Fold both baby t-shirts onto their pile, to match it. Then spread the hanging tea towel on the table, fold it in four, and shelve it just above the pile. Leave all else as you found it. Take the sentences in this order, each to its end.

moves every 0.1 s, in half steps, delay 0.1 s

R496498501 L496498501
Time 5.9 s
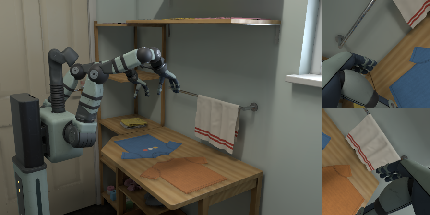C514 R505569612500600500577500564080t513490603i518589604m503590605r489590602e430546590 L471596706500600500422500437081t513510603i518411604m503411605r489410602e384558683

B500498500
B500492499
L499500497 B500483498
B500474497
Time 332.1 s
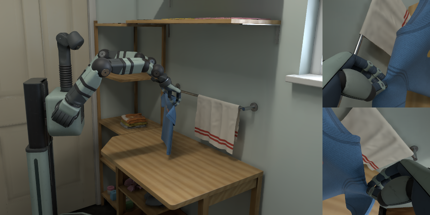C514 R516593653499600500596501530000t513538602i517549605m503547605r489543602e429542611 L507593719499600500400499505000t514465602i518453605m503453604r489458602e412541735

hold
B500498502
B501492512
B502481527
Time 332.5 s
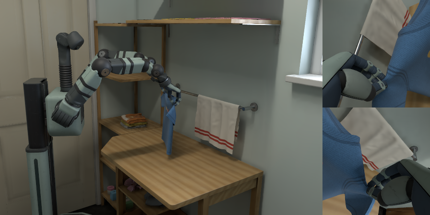C514 R515593653499600500595501530000t513538602i517549605m503547605r489543602e429542611 L507592719499600501400499505000t514465602i518453605m503453604r489458602e412541735

B504470542
B506461554
B507454564
B508450571
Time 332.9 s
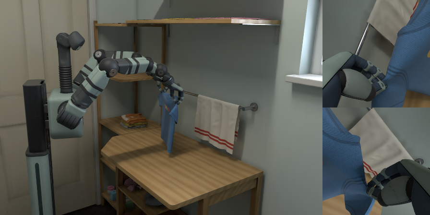C514 R519593661499600500591501542000t513538602i517549605m503547605r489543602e438542608 L502592725499600500400499491000t514465602i518453605m503453604r489458602e407541729

B508449573
B508450571
Lm500505498 B507454565
B506460556
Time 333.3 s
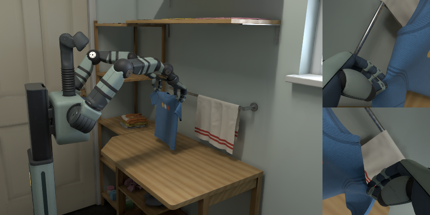C514 R523593674499600500580501560000t513538602i517549605m503547605r489543602e455542606 L493592733499600500404499470000t514465602i518453605m503453604r489458602e399541717

B504469543
Lr500501500 B503480529
Li499512495 B501491513
hold
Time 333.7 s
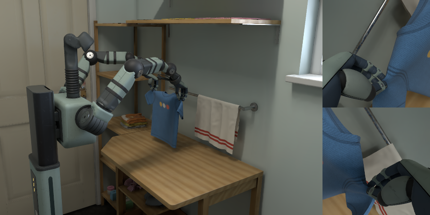C514 R525593681499600500572501569000t513539602i517549605m503547605r489543602e466542606 L488592736499600501408499460000t514465602i518453605m503454604r489458602e395541709

hold
hold
hold
hold
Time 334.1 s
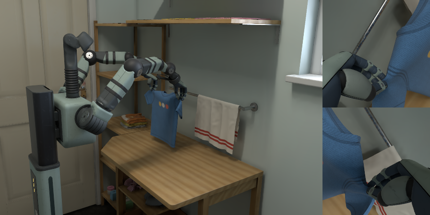C514 R524593682500600499572501569000t513539602i517549605m503547605r489543602e466542606 L487592737499600500408499460000t514465602i519453605m503454604r489458602e395541709

hold
hold
hold
hold
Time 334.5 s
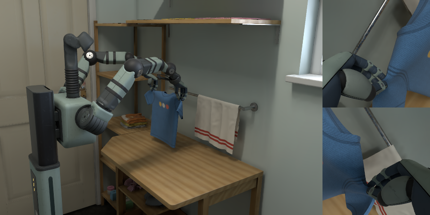C514 R524593681499600500572501569000t513539602i517549605m503547605r489543602e466542606 L487592736499600500408499460000t514465602i519453605m503454604r489458602e395541709

hold
hold
hold
hold
hold
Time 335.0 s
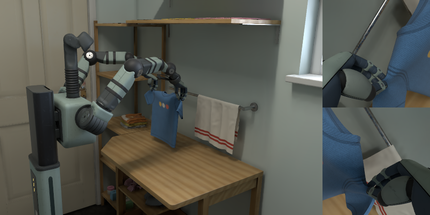C514 R524593681499600500572501569000t513539602i517549605m503547605r489543602e466542606 L487592736499600500408499460000t514465602i519453605m503454604r489458602e395541708

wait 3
R507498504501498498500 L507498504501502498500
R518500510501496498500 L518498510501504498500
R525502515501494498500 L523500514503506499500
R526500515501492498500 L525502515503506499500
R525500513501492496500 L525500515501506496500
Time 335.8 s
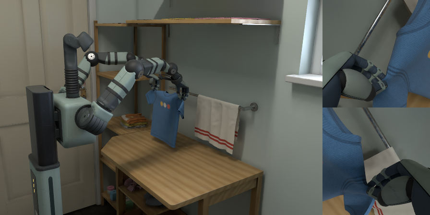C514 R528593684500600500570500571000t513539602i517549605m503547605r489543602e467544608 L491592738500600501407500462000t514465602i519453605m503454604r489458602e398543709

R523498514503492497500 L523500514501508496500
R521500513503492497500 L520500515503508497500
R523502514501492496500 L521502513503508497500
R521502512501492496500 L521502513501508496500
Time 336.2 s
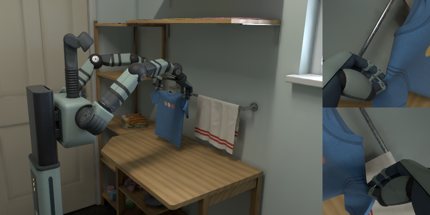C514 R533593687502600501566497575000t513538602i517549605m503547605r489543602e470548612 L496593742502600502406503467000t514465602i519453605m503454604r489458602e403547710

R520502511501492496500 L519502513501508496500
R516502508503490497500 L516504510503508497500
R513504506504490495500 L511504506503508497500
R508504503504490495500 L507504504503510497500
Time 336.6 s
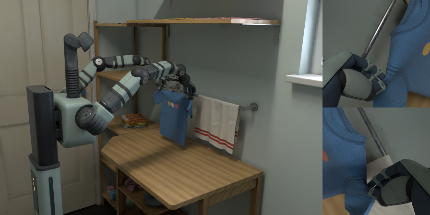C514 R538594690505600503561495579000t513539602i517549605m503547605r489543602e472552615 L501594745504600503404505473000t514465602i519453605m503454604r489458602e407550711

R504506501501490496500 L503504503502510494500
R500508500501490496500 L500510500501508496500
R496514499501492498500 L494514498501506498500
R494518494501494498500m501495498 L493518496503506499500
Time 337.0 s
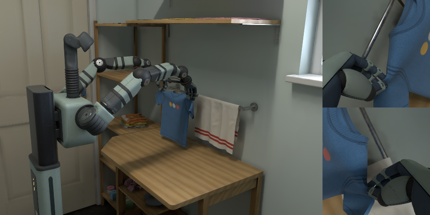C514 R540595691507600505555492583000t513539602i517549605m503546605r489543602e474553614 L502595746507600505402508479000t514465602i519453605m503454604r489458602e407552713

R491524490501494498500 L490522492503508499500
R489526490501494498500 L488526492503508499500
R486526491501494498500 L486526491501506498500
R482526490501494498500 L483526488501504498500
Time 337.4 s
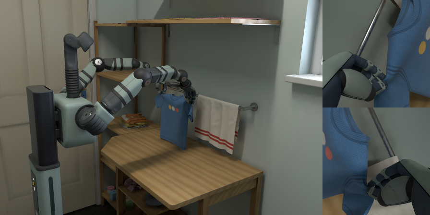C514 R539600690508600505551491586000t513538602i517549605m504546605r489543602e476553611 L501600745508599506402509485000t514465602i519453605m503454604r489458602e404551715

R479526487501496498500 L479526487503504499500
R475526481503498499500 L474526483
R471526480503498499500 L470526481501502498500
R469526479501496496500 L469526479501502496500
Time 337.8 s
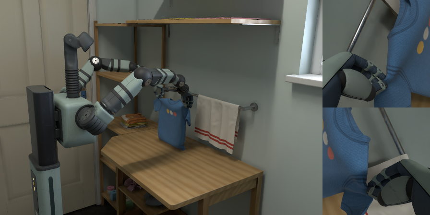C514 R535606688510599506548490587000t513538602i517549605m504546605r489543602e476551605 L497606742509599507401510487000t514465602i519453605m503454604r489458602e400550718

R469528479 L469526479
R472528478501498498500 L469526481503502499500
R471528480 L471528480503502499500
R471528480501500498500 L471530480501502498500
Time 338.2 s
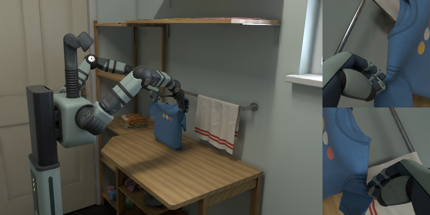C514 R529612683512599508546488588000t513538602i517549605m504546605r489543602e476549599 L491612738511599508401512489000t514465602i519453605m503454604r489458602e393548720

R471528480501500496500e508504477 L470530481501502498500
R471530480e510506476 L470530481501500496500
R471530480503498499500e506504481 L473528480e485506514
R471530480503498499500e503502484 L473528480503500499500
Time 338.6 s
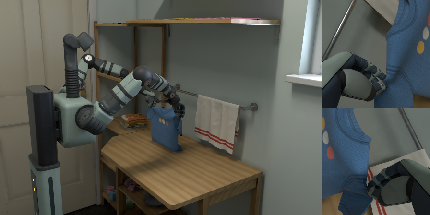C514 R523619680513599508546486588000t513538602i517549605m504546605r489543602e477549593 L486619734513599509402514490000t514465602i519453605m503454604r489458602e389547722

R471528480501500498500e505504487 L470530481503500499500
R470528481501500496500e506504489 L470530481503500497500
R472528482 L470530481
R473530480503500499500 L472528482501500498500
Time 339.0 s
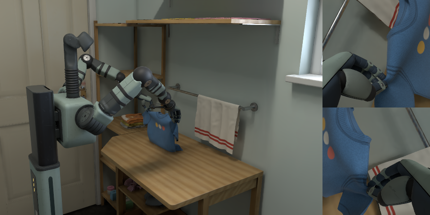C514 R517625676515598510545484588000t513538602i517549605m504546605r489543602e477549590 L480625731515598510402516490000t514465602i519453605m503454604r489458602e386548724

R473528480503500499500 L472528482501500498500
R473526480501500498500 L475526481
R474526483501500496500 L475524481503500497500
R474526483 L474524483
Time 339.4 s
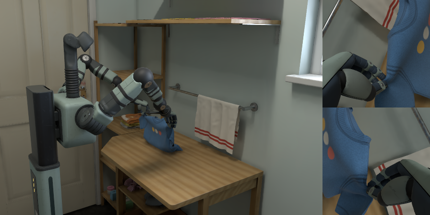C514 R512631672516598511545482587000t513538602i517549605m504546605r489543602e478550587 L475631727516598511402517490000t514465602i519453605m503454604r489458602e384549726

R474524483501500496500 L474524483501502496500
R476522483503500497500 L476524483501502496500
R478522484503500497500 L475524485503500497500
R478522484501500496500 L477522486503500497500
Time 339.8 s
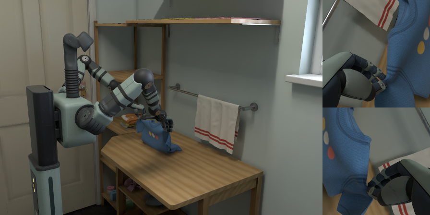C514 R507637669519597513545480587000t513538602i517549605m504546605r489543602e479551586 L470637724519597512403520491000t514465602i519453605m503454604r489458602e382550727

R478522484501500496500 L478522484503500497500
R477520486503500497500 L478520484501500496500
R479518487503500497500 L479518487501500496500
R481518487501498496500 L481518487503500497500
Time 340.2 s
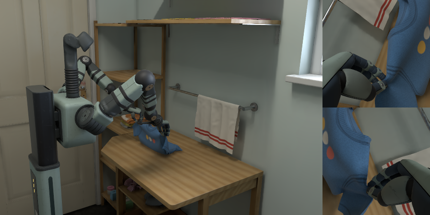C514 R503642666521597514545477587000t513538602i517549605m504546605r489543602e480552585 L466642721521597514403523491000t514465602i519453605m503454604r489458602e382551729

R481518487501500496500 L481518487503500497500
R481516487 L483516488
R483514488503500497500 L482514490501500498500
R485514488 L482514490501500496500
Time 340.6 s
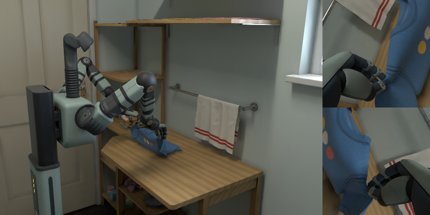C514 R499646663523596515544475586000t513538602i517549605m504546605r489543602e482554585 L462645718523596516404525491000t514465602i519453605m503454604r489458602e383553730

R485514488501500498500 L485514488
R486512491501500498500 L487512489503500499500
R487510494 L488510492503500499500
R491506495501500498500 L493506496
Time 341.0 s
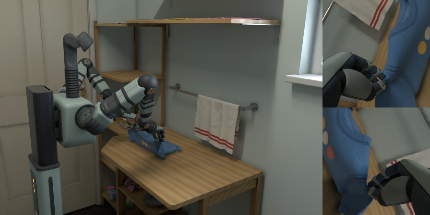C514 R497649661525595517544474586000t513538602i517549605m504546605r489543602e483556585 L459649716525595517404527491000t514465602i519453605m503454604r489458602e383555732

L496502499
hold
hold
hold
